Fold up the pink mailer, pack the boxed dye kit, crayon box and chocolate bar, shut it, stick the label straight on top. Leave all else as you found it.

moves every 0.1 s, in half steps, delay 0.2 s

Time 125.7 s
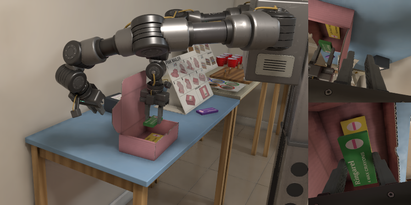C519 R505633572500600500590501457043e525538623 L455611537531573561410502543020e498533487

hold
hold
R499500498 L500500500
hold
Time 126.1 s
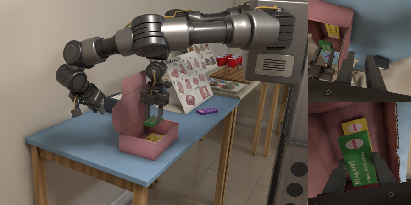C519 R505633573499600500590501457043e525538624 L456611537531573561410502543020e498534487

R501516502e501506497
R500546500e505526491
R499568498e509544485
R497574499500500500500e512550482
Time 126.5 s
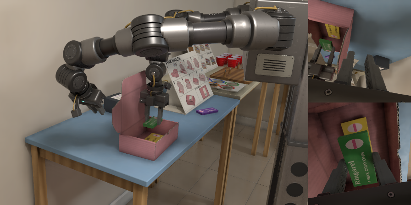C519 R505636573500600500590500457043e525538623 L456611537531573561410502543020e498534487

R500566500
R500548500
R500526500500500500517
R500510500
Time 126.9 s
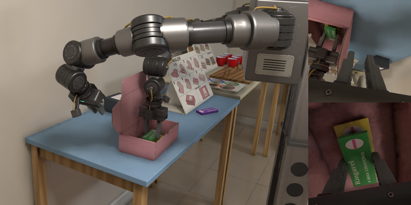C519 R505650572500600500590500457043e527548619 L455611537531573561410502543020e498534487

hold
hold
R501470502
R504420505
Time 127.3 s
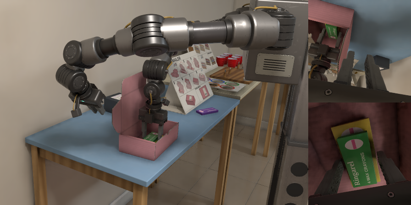C519 R505653572500600500590500457060e528551618 L455611537531573561410502543020e498534487

R521400523500504500500
R550422554500510500500
R572452580500514500504
R585476594500516500500e503484606
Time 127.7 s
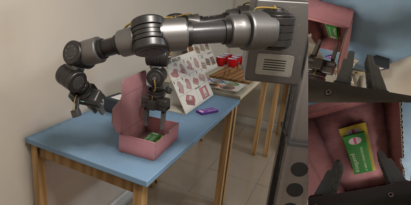C519 R508637575500600500590500455060e525542624 L455611537531573561410502543020e498534487

R588488597499516498506e508476597
R590492596499516498500e514482597
R590492596501516497500e520492594
R591492598501516497500e525496592
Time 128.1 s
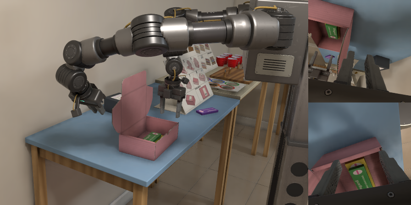C519 R525632595499600500584501446066e526537647 L455611538531573561410502543020e498534487

R588494601501518497504
R587498604499518498500
R579504605499516498500
R570508609501516497500
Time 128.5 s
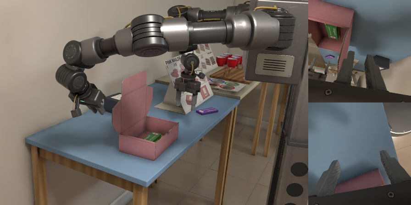C519 R544631616499600500576500435070e531536666 L455611537531573561410502543020e498534487

R565510613502516499500
R563512612500516500500e601506620
R563514614500516500500e620500620
R561512615500516500500e645498616
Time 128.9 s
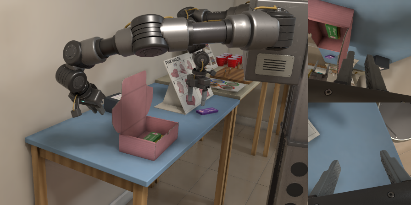C519 R559632639500600500568500427070e545538690 L455611537531573561410502543020e498534487

R561512615502516499500
R561514613500516500500
R553536595500514500500
R536574563500510500500
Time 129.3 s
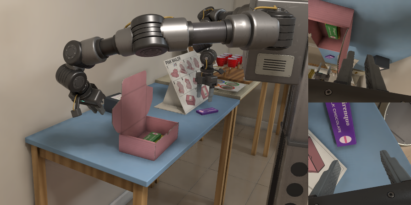C519 R572635663500600500559500419070e575538715 L456611538531573561410502543020e498534487

R518576536
R505542515
hold
hold
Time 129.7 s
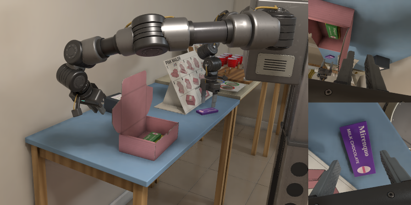C519 R579648676500600500554500416070e599542723 L456611538531573561410502543020e498534487

hold
hold
hold
R499498498
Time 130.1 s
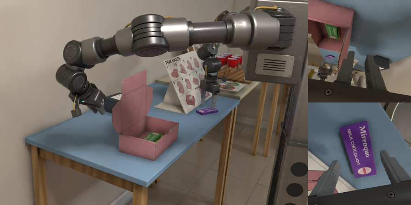C519 R579648676500600500554500416070e599543723 L456611537531573561410502543020e498534487

hold
R501500497
hold
R500500500
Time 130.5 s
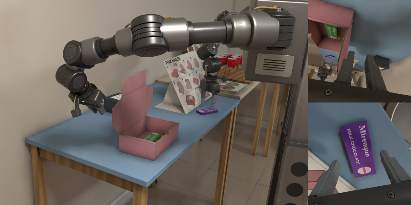C519 R579648675500600500554500416070e599543723 L455611537531573561410502543020e498534487

R500502500500502500497
R502520499
R504538498
R502540499
R500534500500500500477
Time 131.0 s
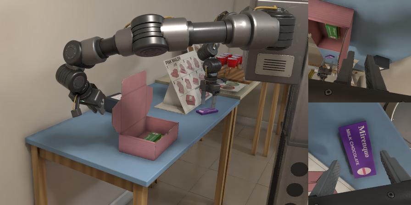C519 R579650675500600500553500415067e599544723 L455611537531573561410502543020e498534487

R500518500
hold
hold
R502494499
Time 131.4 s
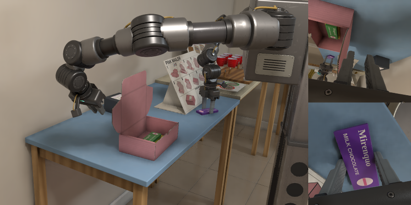C519 R579657675500600500553500415050e597548722 L455611537531573561410502543020e498534487

R500450500500500500492
R496404495
R482392475500496500500
R467408451500492500504e426460485
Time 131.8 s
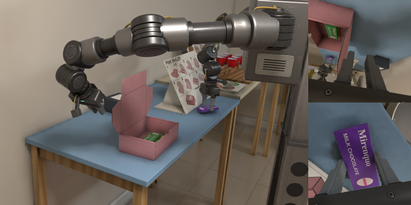C519 R579650675500600500553500415049e598546722 L455611538531573561410502543020e498534487

R445444426502488499500
R432478410502486499500
R425494400501484497500
R426498397500484500500
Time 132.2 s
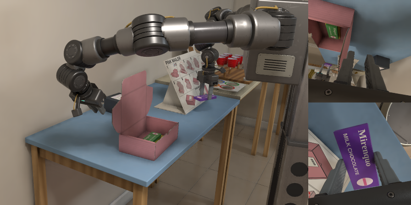C519 R571634663499600500559500419049e585538720 L456611537531573561410502543020e498534487

R429498398500484500500e376502397
R431498397500484500500e391496395
R426498397498484501500e410496395
R426498397498484501500
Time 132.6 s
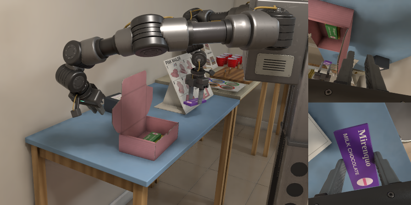C519 R555634642500600501568500427049e554540700 L455611537531573561410502543020e498534487

R427498399498484501500
R429498402501484502500
R428498401501484502500
R427498399498484501500e460492400
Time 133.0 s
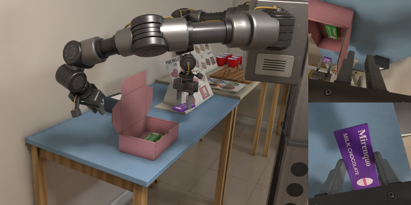C519 R539634620501600500576500435049e537539678 L455611537531573561410502543020e498534487

R428498401498484501500
R427498399499484503500
R430498400501484502500
R428498401500484500500
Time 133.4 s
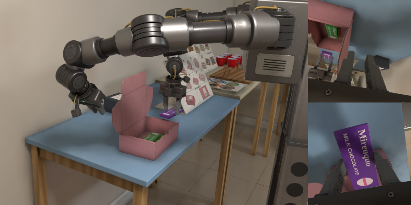C519 R523633599501600500583500445049e528538656 L455611537531573561410502543020e498534487

R428498401498484501500
R433500407499486503500e499494389
R460500443499492503500
R484498479
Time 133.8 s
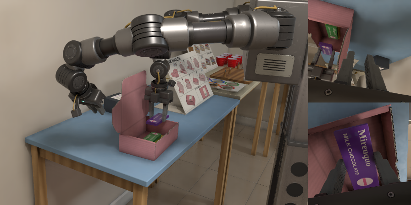C519 R508633577501600500589499455049e525538632 L455611537531573561410502543020e498534487

hold
hold
hold
hold
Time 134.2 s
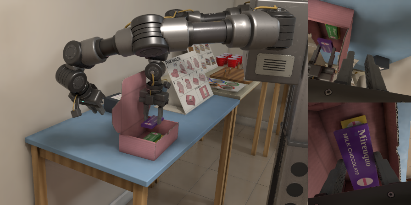C519 R504633572500600500590500457049e525538623 L455611537531573561410502543020e498534487

R500524500
R501550502
R503560503
R503556503
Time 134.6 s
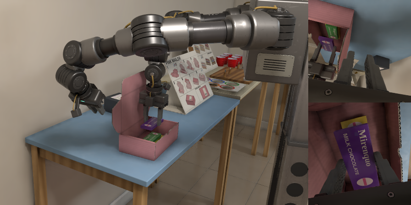C519 R505637572500600500590500457049e525539623 L456611537531573561410502543020e498534487

R501546502
R500532500501498502516
R501518497
R502506499500500500500
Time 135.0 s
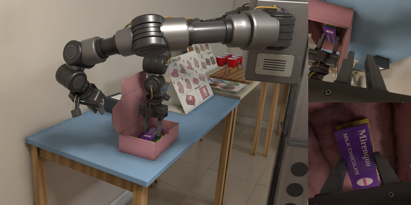C519 R505648573500600500590500457049e527548621 L455611537531573561410502543020e498534487

hold
R501492502
R502452504
R507414512498500501491e483436536
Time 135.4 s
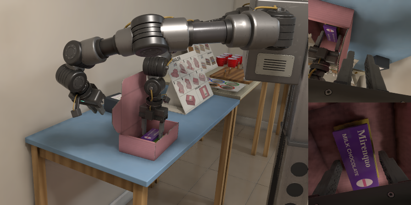C519 R505649572500600500590500457065e527549620 L455611537531573561410502543020e498534487

R528420540491500504500
R549452568482500508483
R562474586474500511500
R567484593474500509492
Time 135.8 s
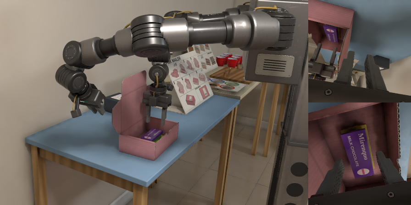C519 R509635578498600496590500457050e525540630 L455611537531573561410502543020e498534487

R568490590474500509500
R567488588474500509491e567512663
R566488587474500509500
R556484587474500511497
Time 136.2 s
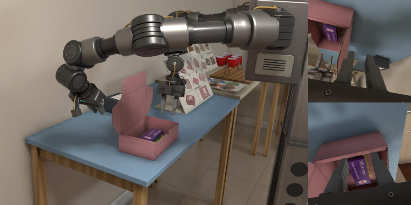C519 R523632597489597477590500457033e531541665 L455611538531573561410502543020e498534488

R516468580471500513500
R468450566468500512500
R429440547470500511500
R409438531473500512500
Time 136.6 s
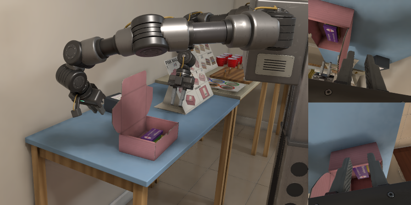C519 R530626614481589458590499457028e553544698 L456611538531573561410502543020e498534487

R399436523474500511500e525480522
R407440521476500510500e512478512
R443462514485500506500e504490505
R481486506e503500503
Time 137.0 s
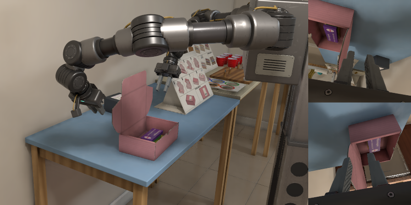C519 R510613621474577441591498458028e565540709 L455611537531573561410502543020e498534487

R498498501498502501500e503504501
Re503498503
hold
hold
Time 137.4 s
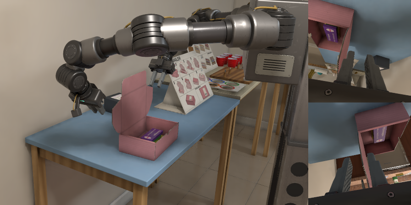C519 R506610623472573438590498457028e565539709 L456611537531573561410502543020e498534487

R486500463490500507500 L502502505505500498503
R471502425479500511497 L505502511511500495500
R462504408475500513500 L506506513513500494500
R457502407475502513497 L505506511513500494500
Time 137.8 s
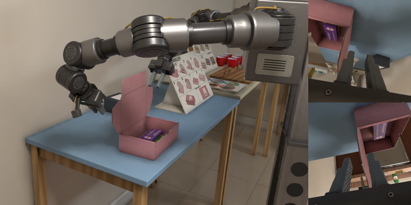C519 R504610617470569434590498457028e565540709 L456611538531571563410502543023e498534488

R460500413478502510500 L507506512513500494500
R464500422484500507496e462534453 L508502514513498494500
R474500446 L506502515513498494500
R486500467 L505504511513500494500
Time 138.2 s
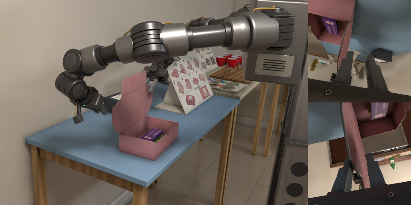C519 R495610599465555424590498457020e558552700 L457612541534564569410502543023e498538488

R494498487 L503504507
hold
hold
R502500499500502500480 L502498499
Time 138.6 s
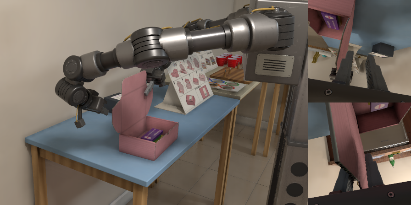C519 R492610593465553423590498457020e553554694 L458613543536558573410502543023e498542490

hold
hold
hold
L503500501500500500515
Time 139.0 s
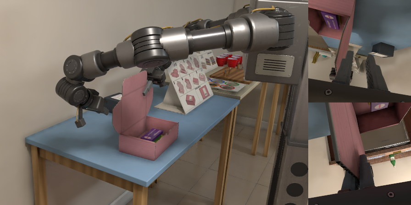C519 R492610593464553424590498457003e553554694 L458613543536558573410502543023e498542489

L518500496
L533500494500500500522
L534498494
L530498500502500499508
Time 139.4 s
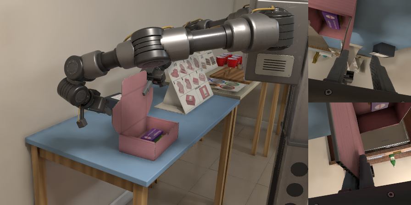C519 R492610593464553423590498457002e553554694 L460613543536558573410502543045e499542487

R498500501500502500500 L527498508
L525500511500500500505
L522500515
L521498519500500500504
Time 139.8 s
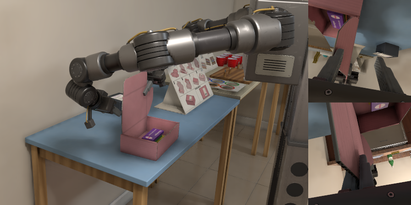C519 R493610592466553423591498458002e553554694 L467613543536557574410501543060e501542477

R497500499 L521498523
L525498528
L531500535
L533498540502500499496
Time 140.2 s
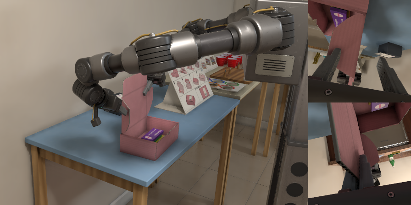C519 R493610593465553423590498457002e553554695 L471613547536558573410501543064e503544473

L531500541
L529500542499498498480
L524500540
L516498532502500499480
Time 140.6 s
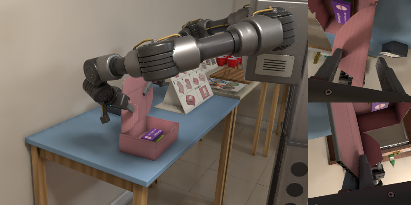C519 R492610593465553423590498457002e553554694 L478613555536558573410501543054e504547471

L506500524
L496500517500500500485
L490502513
L491502508
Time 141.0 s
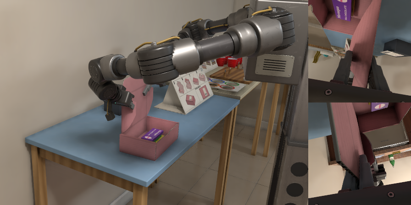C519 R493610593465553423591498457002e553554694 L480613561536557574410501543020e504549472

L491500504
hold
hold
L500500500500500500484
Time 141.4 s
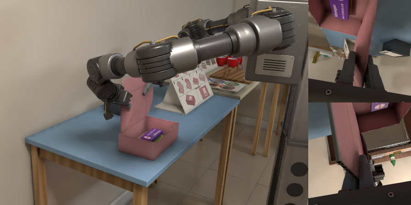C519 R492610593464553424590498456002e553554694 L478613562536558573410502543016e503549475

hold
hold
hold
hold
hold
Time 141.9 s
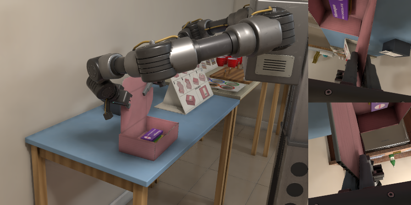C519 R492610593464553423590499457002e553554694 L479613562536558573410502543009e503549476

R502500499500500500516
hold
hold
hold
hold
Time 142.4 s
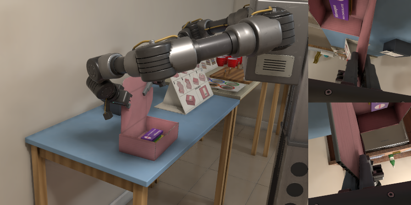C519 R492610593464553423590499457003e553554694 L479613562537558573410502544008e503549476

hold
R509500520
R525500557502500499500
R537500584507500497500
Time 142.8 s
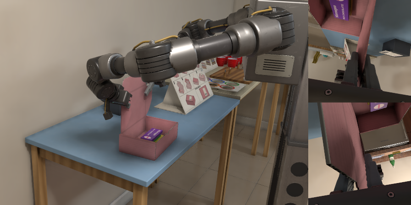C519 R493610593465553423590498457018e553554694 L478613562536558573410502543008e503549476

R544500594513500494500
R540504592516500493500e545456548
R536508587520500491500
R509510570516500493500
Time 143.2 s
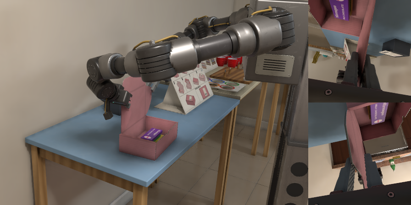C519 R501611610466559427590499457018e562550704 L478613562536558573410502543008e503549476

R471512552
R451510522497498499500
R458506488491500504500
R484502468487500506519
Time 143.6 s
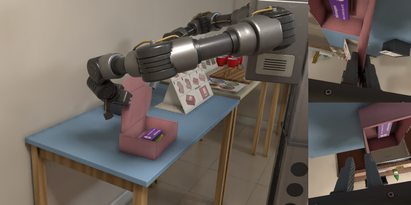C519 R500613624468566432590499457018e567544709 L479613562536558573410502543008e503549476

R513500466485500506500
R527498473490500507529
R524500476
R516500476498500501511
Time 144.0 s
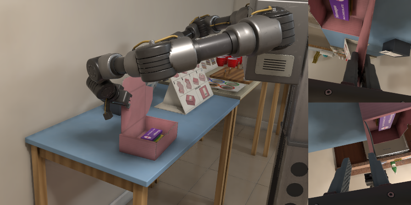C519 R498613618466559426590498457038e566549707 L478613562536558573410502543008e503549476

R508500474e491500495
R506500473500500500504
R501498471 L498500501501496502500
R498498470500500500504
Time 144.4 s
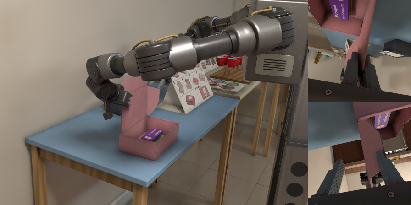C519 R501613613466558426590499457060e566550707 L479613562537558573410502545008e503548476

R494498466
R493500459
R492500453 L501500502
R491500449499502498496
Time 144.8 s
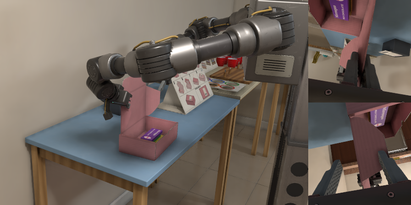C519 R500613607466558426591499458064e563551704 L478613562536558573410501543008e503549475

R488500448
R485498456498500501480
R487498466e476500476
R490500482500500500479e485496485
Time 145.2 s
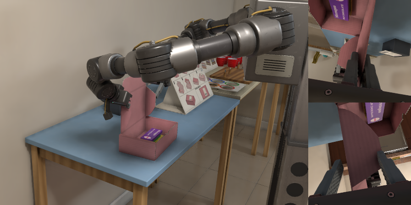C519 R498613596466558426590498457054e557554698 L478613562536558573410501543008e503549475

R491500500
R493500510500500500490
R493500518501502502490
R494500520500502500490
